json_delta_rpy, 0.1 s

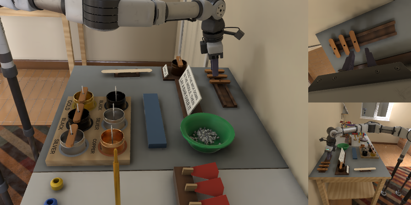R 928 -6 73, 21 1 -98, -9 -100 -3, 32. Base. Camera 647 -869 529, 6 82 -57, 100 -5 5

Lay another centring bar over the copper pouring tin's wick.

{"arm": {"position": {"x": 6.9, "y": 2.2, "z": -4.6}, "rotation": {"roll": -0.4, "pitch": -0.5, "yaw": 1.0}}}
